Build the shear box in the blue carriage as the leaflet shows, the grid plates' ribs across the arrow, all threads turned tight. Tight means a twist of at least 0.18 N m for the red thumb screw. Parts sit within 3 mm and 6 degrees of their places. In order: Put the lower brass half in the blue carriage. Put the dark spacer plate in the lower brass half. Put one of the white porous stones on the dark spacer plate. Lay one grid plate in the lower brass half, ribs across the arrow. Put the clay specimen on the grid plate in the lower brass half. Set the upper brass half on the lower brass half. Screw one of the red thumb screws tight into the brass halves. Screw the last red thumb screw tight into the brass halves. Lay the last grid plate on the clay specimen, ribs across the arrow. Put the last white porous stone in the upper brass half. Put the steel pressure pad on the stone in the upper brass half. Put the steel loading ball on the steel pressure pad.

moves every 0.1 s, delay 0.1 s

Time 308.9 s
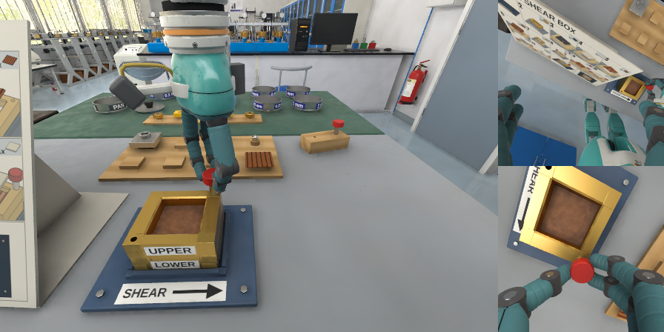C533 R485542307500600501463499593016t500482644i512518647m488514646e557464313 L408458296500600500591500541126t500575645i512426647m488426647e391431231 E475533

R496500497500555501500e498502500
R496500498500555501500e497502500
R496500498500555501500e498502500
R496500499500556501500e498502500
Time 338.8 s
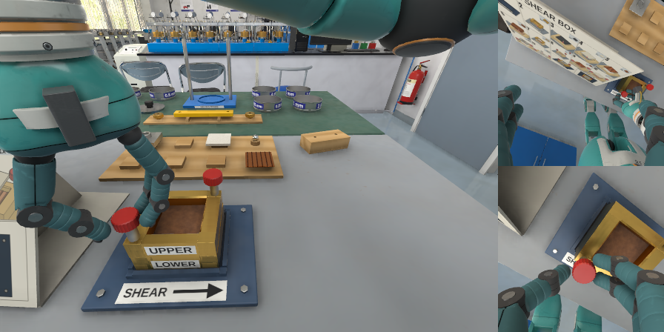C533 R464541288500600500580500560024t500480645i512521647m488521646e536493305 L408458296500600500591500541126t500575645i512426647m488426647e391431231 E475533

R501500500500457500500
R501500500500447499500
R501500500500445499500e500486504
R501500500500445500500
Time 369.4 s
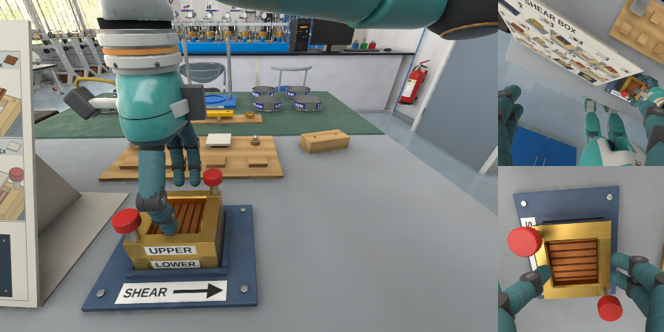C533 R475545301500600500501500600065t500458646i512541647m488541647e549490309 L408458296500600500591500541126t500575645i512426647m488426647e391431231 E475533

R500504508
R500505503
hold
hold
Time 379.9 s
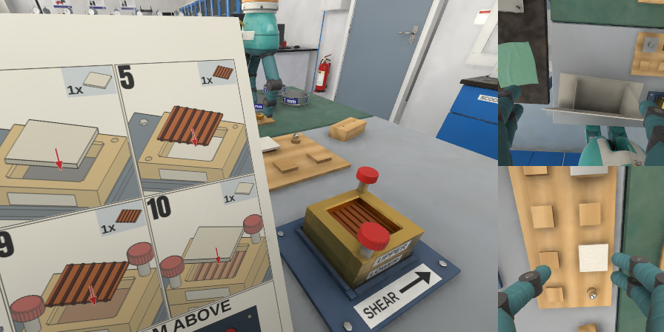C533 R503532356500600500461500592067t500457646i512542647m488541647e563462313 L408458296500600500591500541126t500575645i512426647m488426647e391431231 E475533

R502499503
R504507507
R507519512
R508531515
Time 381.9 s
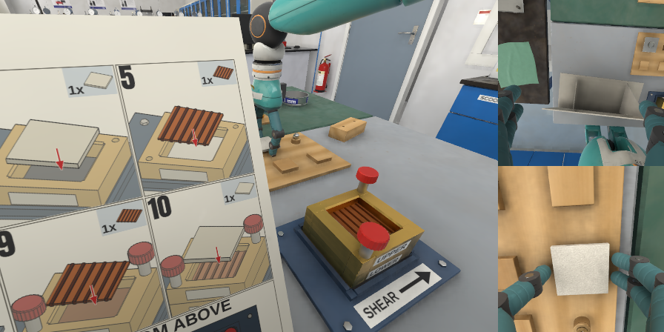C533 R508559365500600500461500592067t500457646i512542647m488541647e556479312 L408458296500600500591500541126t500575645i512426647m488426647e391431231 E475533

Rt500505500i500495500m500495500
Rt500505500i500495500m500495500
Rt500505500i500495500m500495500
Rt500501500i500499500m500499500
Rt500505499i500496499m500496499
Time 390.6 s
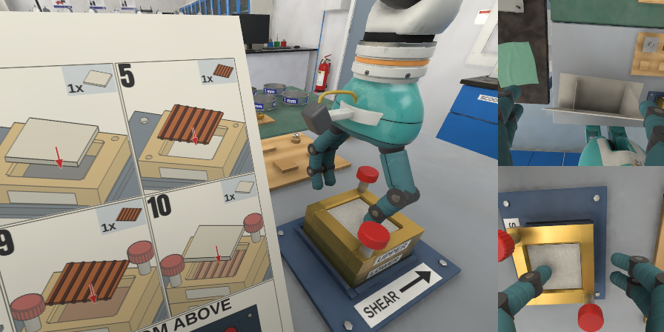C533 R529547302500600500461500592065t500458645i512541646m488540646e599463302 L407458296500600500591500541126t500575645i512426647m488426647e391431231 E475533

hold
hold
R500496500
R500490501t500498500i500501500m500501500
R498484507
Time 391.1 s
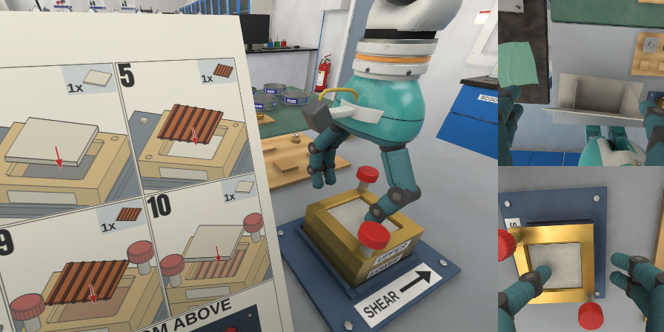C533 R529545302500600500461500592065t500458645i512541646m488541646e599462301 L408458296500600500591500541126t500575645i512426647m488426647e391431231 E475533

R495481514t500499500
R490486528m500501500
R486492541
R483497549e479501511
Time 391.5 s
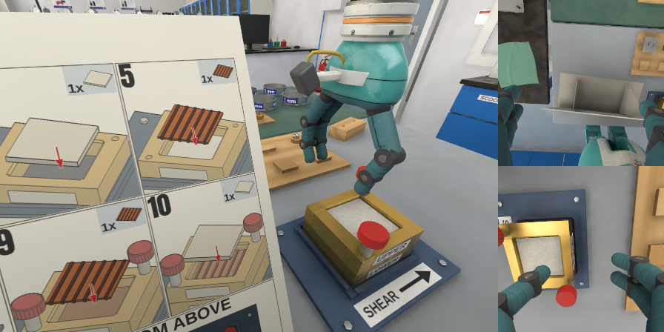C533 R526539311500600500461500592067t500457645i512542646m488541646e598459302 L408458296500600500591500541126t500575645i512426647m488426647e391431231 E475533

R481499552e474503512
R476500548e469507513
R470501541e464509513
R461505529500499500500e458511513
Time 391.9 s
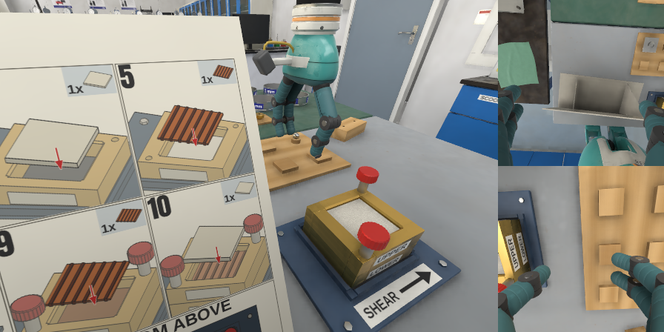C533 R515539334500600500461501592067t500457645i512542646m488542646e583462309 L408458296500600500591500541126t500575645i512426647m488426647e391431231 E475533

R452507519e452511512
R447508512
R445507510
R444507509
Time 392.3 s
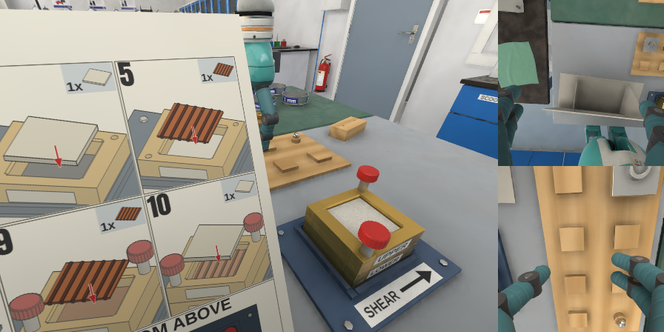C533 R497542340501600499460501592067t500457645i512542646m488542646e567466313 L407458296500600500591500541126t500575645i512426647m488426647e391431231 E475533

R445508509
R450509508
R456509507
R470508505
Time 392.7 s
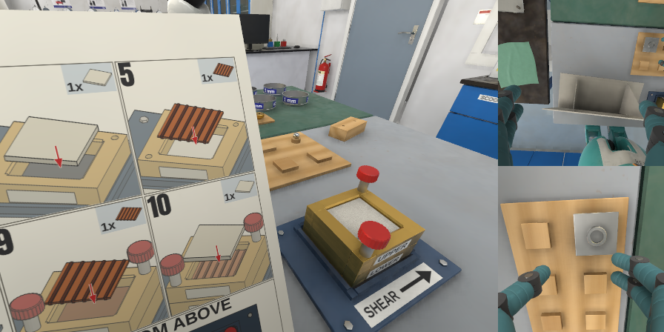C533 R474545344501600499460501592067t500457645i512542646m488542646e541472311 L408458296500600500591500541126t500575645i512426647m488426647e391431231 E475533

R483506503
R493503503501500501500
hold
hold
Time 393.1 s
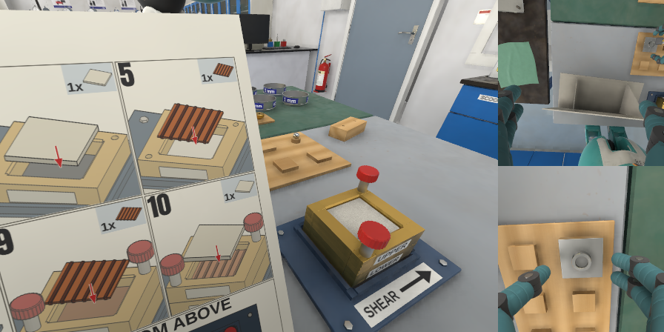C533 R467547346500600500460500592067t500457645i512542646m488542646e530475308 L408458296500600500591500541126t500575645i512426647m488426647e391431231 E475533

R501501500
hold
R500506500
R500512500
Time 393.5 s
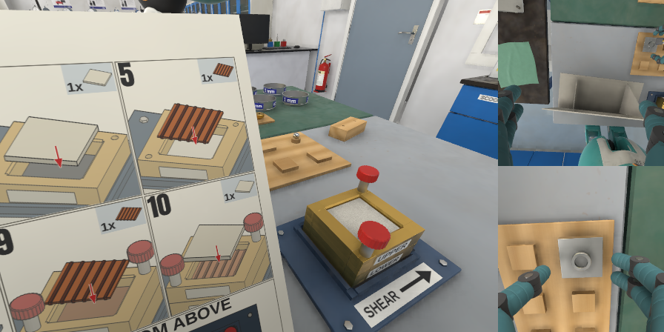C533 R467548346500600500460500592067t500457645i512542646m488542646e530475308 L408458296500600500591500541126t500575645i512426647m488426647e391431231 E475533

R501517499500501500500
R501518500
R500515500e496505497
R499509500
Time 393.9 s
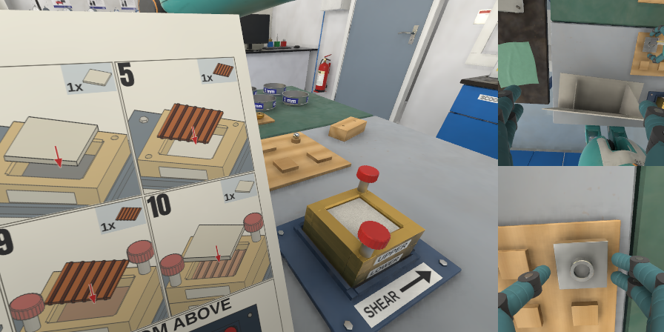C533 R468555346500600500461500592067t500457645i512542646m488542646e529478307 L408458296500600500591500541126t500575645i512426647m488426647e391431231 E475533

R500503500
hold
hold
Rt500504500i500496500m500496500
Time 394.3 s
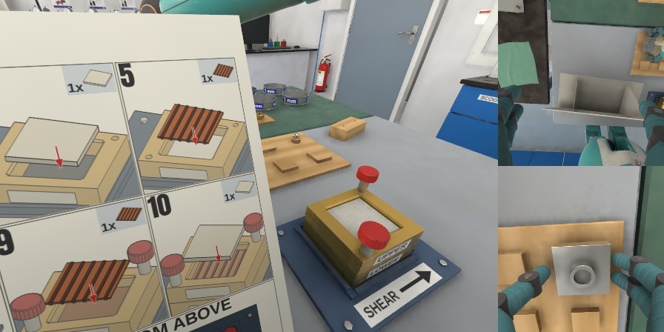C533 R468557346500600500461500592067t500457645i512542646m488542646e528479307 L407458296500600500591500541126t500575645i512426647m488426647e391431231 E475533

Rt500505500i500495500m500495500
Rt500505500m500495500
Rt500505500i500495500m500495500
Rt500501500i500499500m500499500
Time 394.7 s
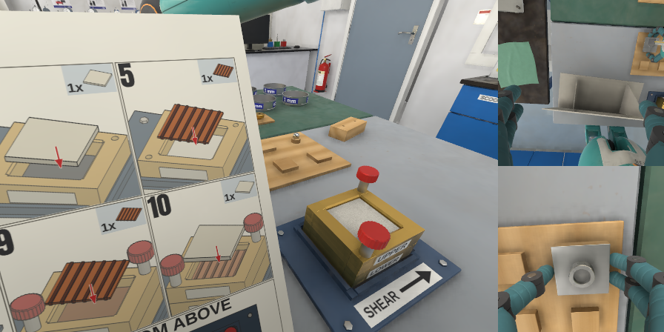C533 R468557346500600500461500592058t500462645i512537646m488537647e528479307 L408458296500600500591500541126t500575645i512426647m488426647e391431231 E475533

Rt500505500i500496500m500496500
Rt500512498i500491499m500491499
Rt500520495i500485497m500485497
hold
Rt500521495i500483497m500483497
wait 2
R501496500
R505491499
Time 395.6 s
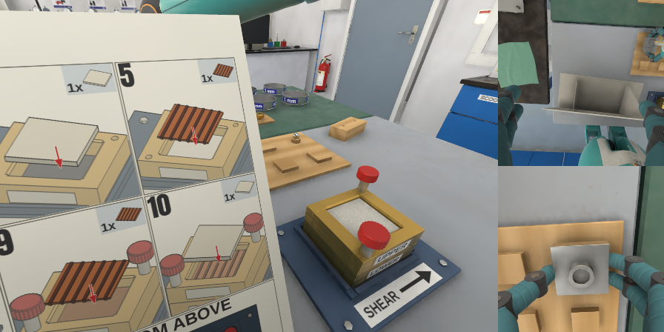C533 R468557346500600500461500592054t500465645i512536646m488536646e529479307 L408458296500600500591500541126t500575645i512426647m488426647e391431231 E475533

R514484498501498500500
R525479496501497500500
R537477494500496500500t500519495i500484497m500484497
R545477492499495500500
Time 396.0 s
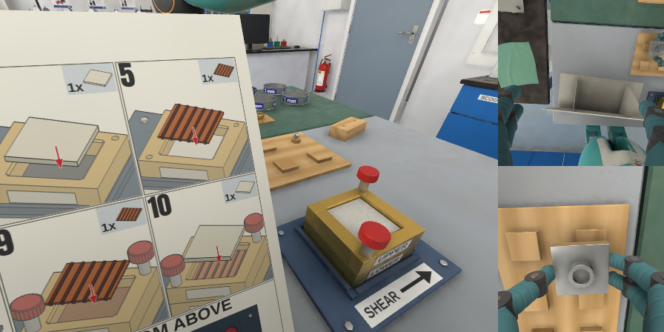C533 R475550344500600501458499591054t500465645i512536646m488536646e538475310 L408458296500600500591500541126t500575645i512426647m488426647e391431231 E475533

R549478492499494499500
R549478492499494499500e551480503
R549477492499494500500e551479498
R548478491500494500500e550481494
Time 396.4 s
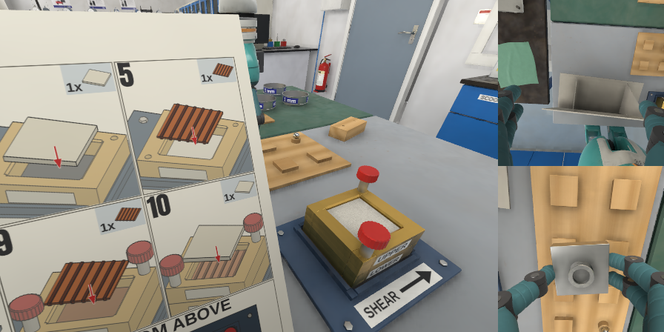C533 R496541340500600501450500587054t500464645i512536646m488536646e561467313 L407458296500600500591500541126t500575645i512426647m488426647e391431231 E475533

R546479488500494500500e547483491
R544483483499494499500e544485489
R537486475499494499500e539487488
R529491465499494500500e534489487
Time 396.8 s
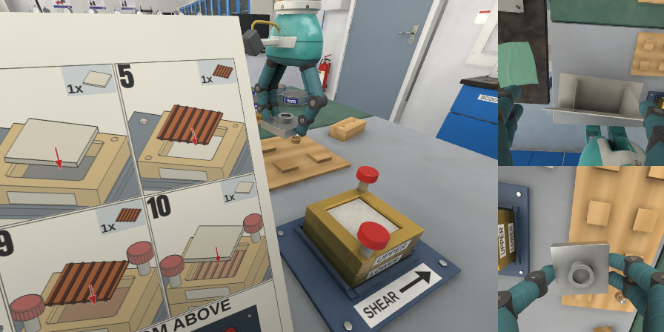C533 R517532332500600501441499581054t500464645i512536646m488536646e586458307 L408458296500600500591500541126t500575645i512426647m488426647e391431231 E475533

R523496457499495500500e529491487
R520498452500495499500e525493487
R519500450500494499500e522494487
R518501450499494500500e520494488
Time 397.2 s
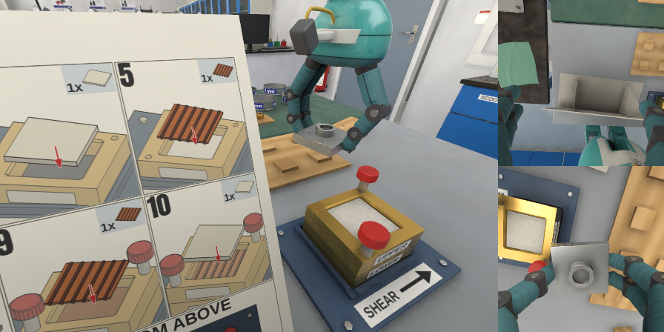C533 R525531314500600501436499577054t500464645i512536646m488536646e596456303 L408458296500600500591500541126t500575645i512426647m488426647e391431231 E475533

R516505455499495500500e516497490
R514509463499496500500e510502493
R509516476e505506497
R505525486
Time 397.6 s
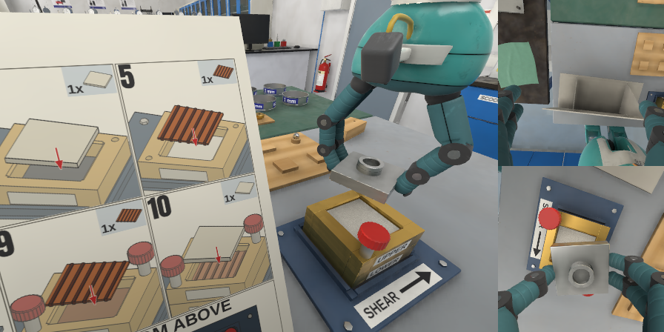C533 R531534297500600501431499572054t500464645i512536646m488535646e603455298 L408458296500600500591500541126t500575645i512426647m488426647e391431231 E475533

R501523495499503500500
R500517499500508500500
R500509500500513500500
R500503500500516500500
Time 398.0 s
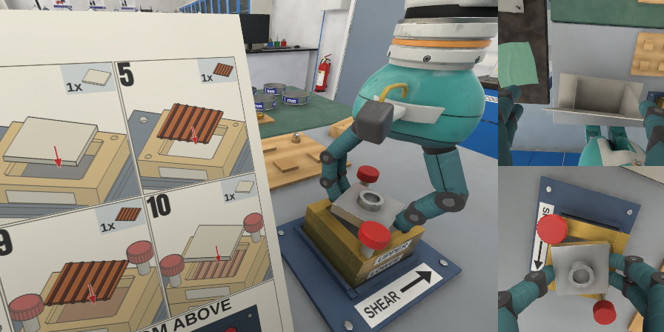C533 R532544294500600500439500579054t500464645i512536646m488535646e602460299 L408458296500600500591500541126t500575645i512426647m488426647e391431231 E475533

R500499500500517500500
R500499500500516500500
R500499500500512500500
R500499500500508500500
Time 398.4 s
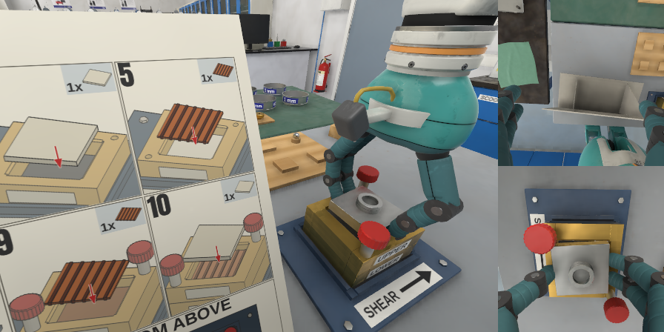C533 R532544294500600500457500590054t500464645i512536646m488536646e602461299 L407458296500600500591500541126t500575645i512426647m488426647e391431231 E475533

hold
hold
hold
R500499501500501500500
R501500501
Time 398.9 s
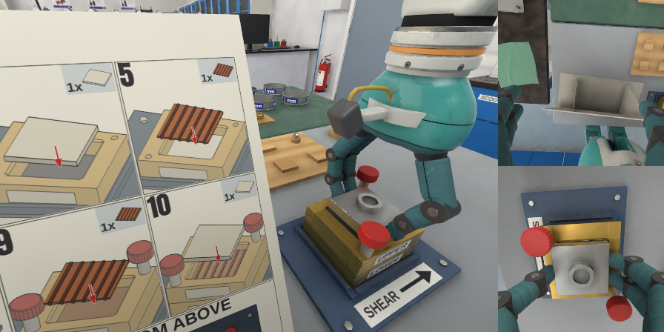C533 R532544294500600500461500592054t500464645i512536646m488536646e602461299 L408458296500600500591500541126t500575645i512426647m488426647e391431231 E475533

R501501501
R500501501
R499502500
R500503500t500515497i500488498m500488498
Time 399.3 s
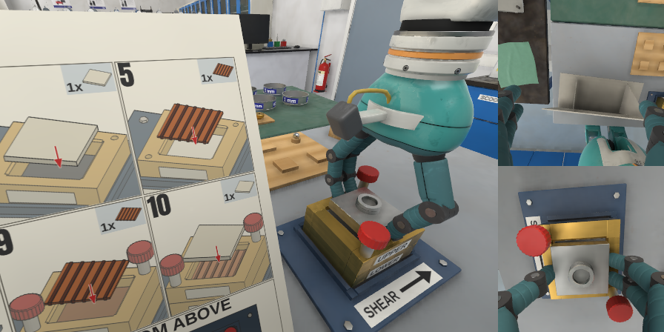C533 R532545295500600500462500593054t500464645i512536646m488536646e603462299 L408458296500600500591500541126t500575645i512426647m488426647e391431231 E475533

R500502500t500505500i500496500m500496500
R500500500t500499500i500501500m500501500
Rt500498500i500503500m500503500
R500500500t500498500i500504500m500504500
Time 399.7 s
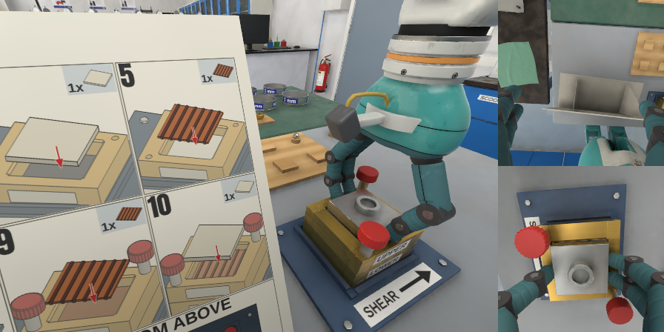C533 R532545295500600500462500593057t500462646i512536646m488537647e602462300 L407458296500600500591500541126t500575645i512426647m488426647e391431231 E475533

Rt500497500i500505500m500504500
Rm500504500
hold
R500498500t500498500i500501500m500501500
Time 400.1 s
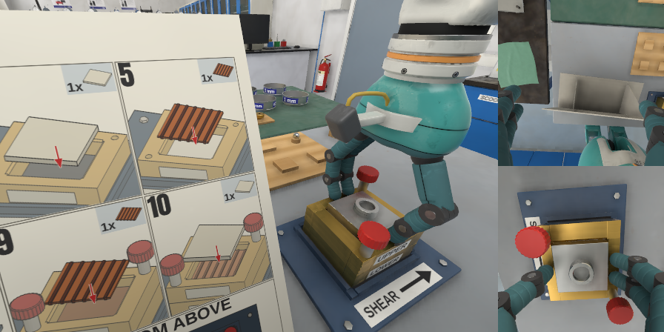C533 R532545295500600500462500593064t500460645i512541646m488540646e602462299 L408458296500600500591500541126t500575645i512426647m488426647e391431231 E475533

R500493500
R500486504t500509500i500491500m500491500
R499480510t500512500i500488500m500488500
R499478521t500512500i500488500m500488500
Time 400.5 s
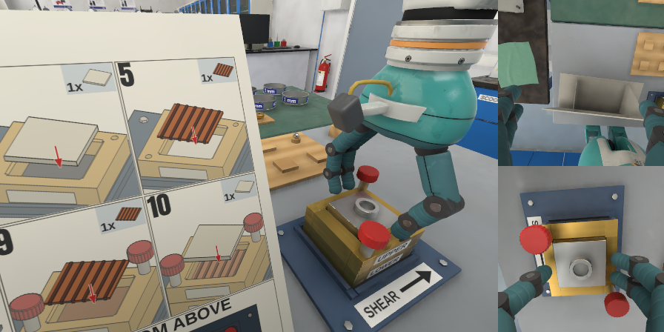C533 R532542295500600500462500593063t500460646i512540646m488540646e603460299 L408458296500600500591500541126t500575645i512426647m488426647e391431231 E475533

R498478534t500512500i500488500m500488500
R497480544t500501500i500499500m500499500
R497484549t500506498i500496499m500496499
R497490551t500504500i500497500m500497500
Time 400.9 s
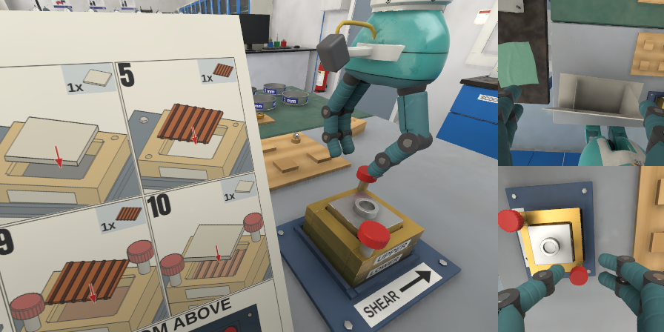C533 R532532312500600500462500593037t500473646i512527646m488527647e602456299 L408458296500600500591500541126t500575645i512426647m488426647e391431231 E475533

R497495553m500495500
R497498554i500496501e483503510
R497499554t500501500i500499500m500499500e480503511
R497502553t500509497i500494498m500494498e478506512
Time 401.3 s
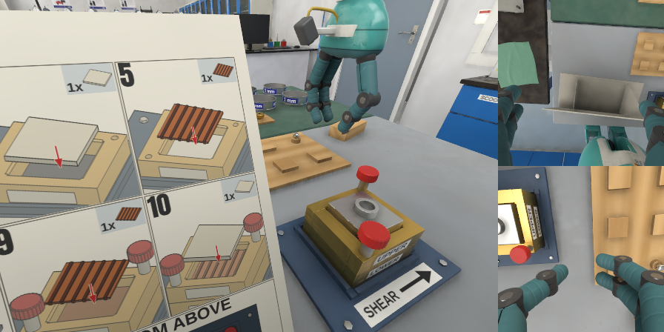C533 R531530335500600500462501593029t500477646i512524647m488523646e595457303 L408458296500600500591500541126t500575645i512426647m488426647e391431231 E475533

R497507552t500501500i500498500m500498500
R497514550t500506498i500495499m500496499
R497521547501500501500t500496501i500500501m500501501
R498528542
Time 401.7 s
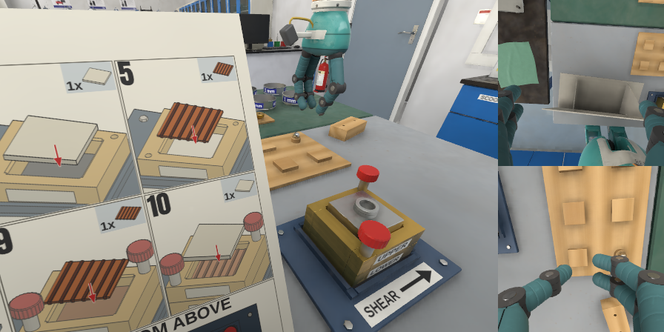C533 R530533354500600499462501593022t500481644i512520646m488520646e587461308 L408458296500600500591500541126t500575645i512426647m488426647e391431231 E475533

R498530537
R498526528t500498501
R499518517
R500509508
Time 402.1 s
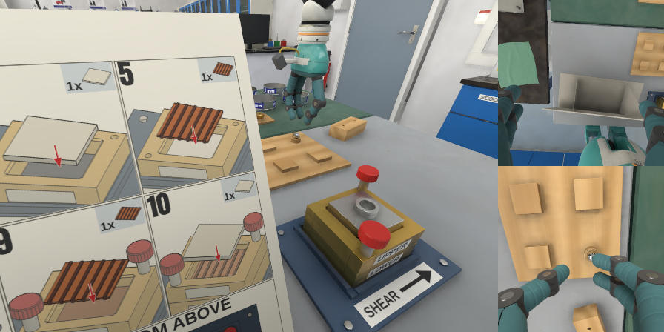C533 R530545370500600499462501593025t500478645i512520646m488521646e574470312 L408458296500600500591500541126t500575645i512426647m488426647e391431231 E475533

R500504502
hold
hold
hold
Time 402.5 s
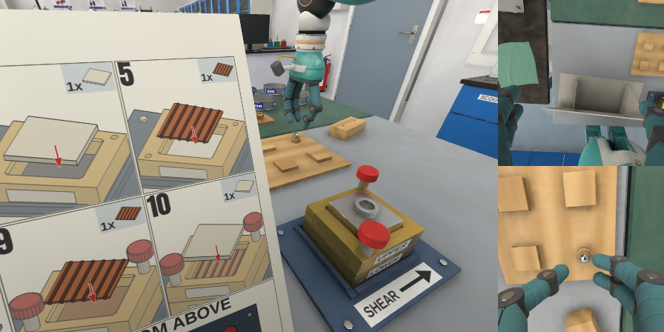C533 R530547372500600500462500593026t500478646i512520646m488521646e571472312 L408458296500600500591500541126t500575645i512426647m488426647e391431231 E475533

R500506501
R500513501
R499519500
R499520501
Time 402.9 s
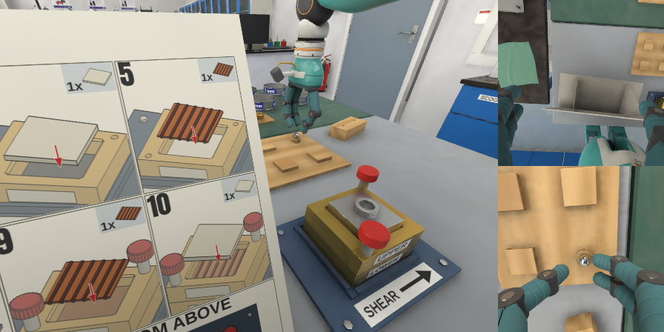C533 R530551372500600500462500593026t500478646i512520646m488521646e571474312 L408458296500600500591500541126t500575645i512426647m488426647e391431231 E475533

R499516500
R500509500
hold
hold
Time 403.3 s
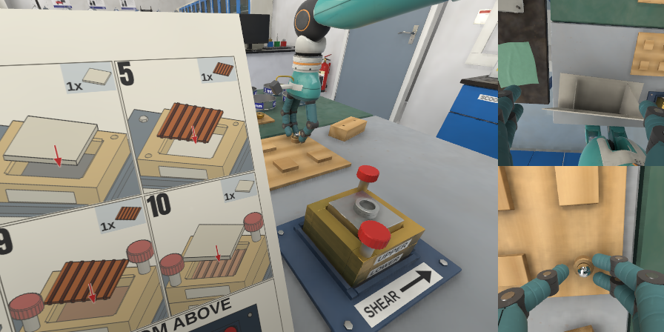C533 R530557372500600500462500593026t500478646i512520646m488521646e569478312 L408458296500600500591500541126t500575645i512426647m488426647e391431231 E475533

Rt500504500i500496500m500496500
Rt500505500i500495500
Rt500505500m500496500
Rt500505500i500495500m500496500
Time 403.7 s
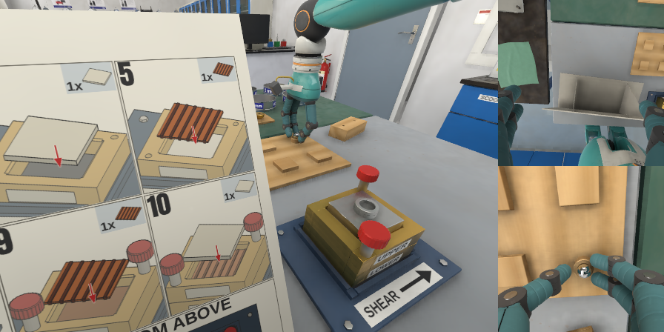C533 R530557372500600500462500593018t500482646i512517647m488518646e569478312 L408458296500600500591500541126t500575645i512426647m488426647e391431231 E475533

Rt500505500i500495500m500496500
Rt500505500i500499500m500495500
Rt500505500i500501500m500501500
Rt500504498i500497499m500497499
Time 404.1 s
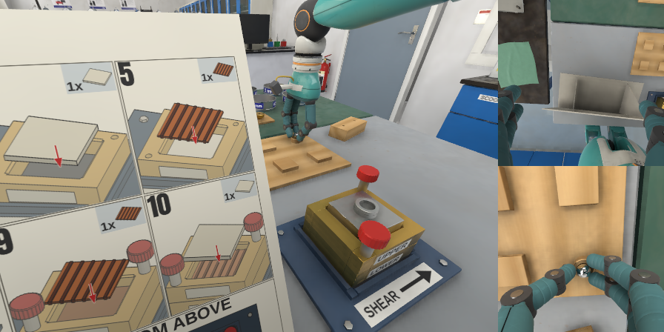C533 R530557372500600500462500593012t500486646i512515647m488515647e569478312 L407458296500600500591500541126t500575645i512426647m488426647e391431231 E475533

Rt500504497i500494498m500496498
Rt500504498i500492498m500493498
Rt500504499i500495499m500495499
Rt500505499
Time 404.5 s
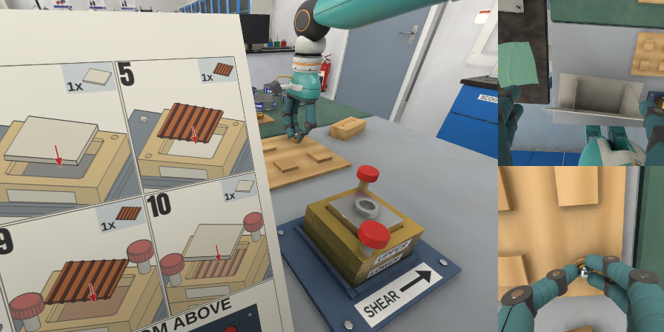C533 R530556372500600500462500593007t500488645i512512646m488513646e569478312 L407458296500600500591500541126t500575645i512426647m488426647e391431231 E475533

Rt500506498i500496499m500496499
Rt500507497i500494498m500495498
R500498500t500507497m500494498e498495501
R500492500t500508497i500493497m500493498
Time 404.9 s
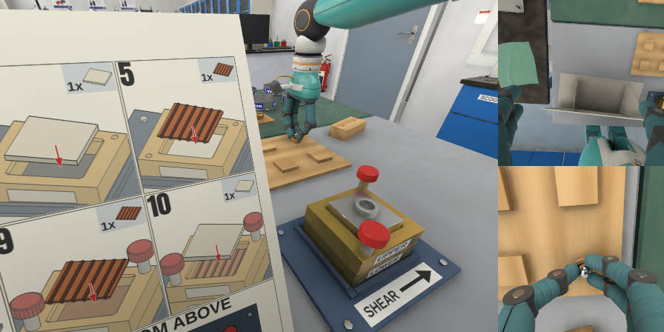C533 R530556372500600500462500593006t500490644i512512646m488514646e569477312 L408458296500600500591500541126t500575645i512426647m488426647e391431231 E475533

R501482496i500493497
R501474490t500506498i500495498m500494498
R502467482i500496499
R502464473499500499500
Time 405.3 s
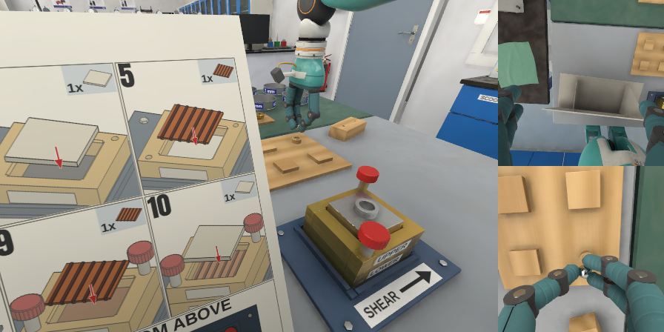C533 R530548369500600500462499593005t500490645i512511646m488514646e573473311 L408458296500600500591500541126t500575645i512426647m488426647e391431231 E475533

R502464467m500493497
R502466464t500508497i500495498m500492497
R503472461t500509496i500494498
R503480457m500491497e526481489
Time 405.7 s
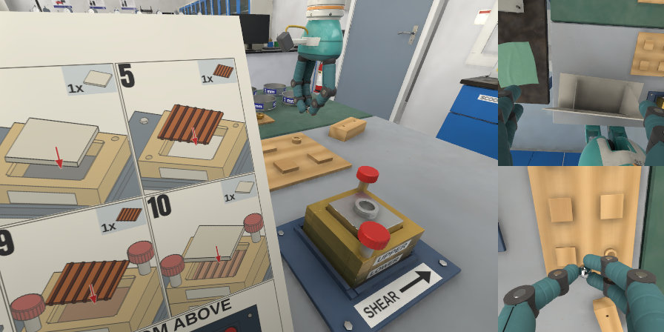C533 R530533355501600500462500593005t500490645i512511646m488513646e585463308 L408458296500600500591500541126t500575645i512426647m488426647e391431231 E475533

R503490453t500510495i500493497
R503497449t500510496
R503499448
R503501448
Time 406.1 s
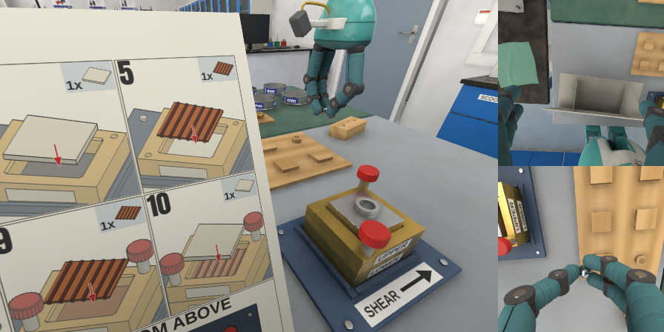C533 R531528331500600500462500593004t500490645i512510646m488514646e598456302 L408458296500600500591500541126t500575645i512426647m488426647e391431231 E475533

R503504448
R503506449t500508497i500495498
R503510451t500506497m500492497e508498494
R503515453i500496499e504501497
